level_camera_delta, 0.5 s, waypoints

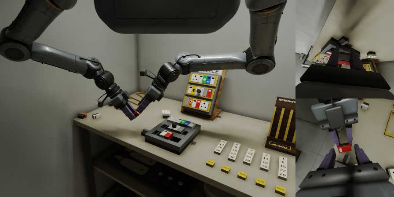R -35 356 834, -61 79 6, 10 0 100, 60. L -74 399 837, 58 81 -5, 10 0 100, 35. Base. Camera 500, 0 35 94, 100 1 0

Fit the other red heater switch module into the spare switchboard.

R486516500500499501500 L500500501500500500465 B500500500
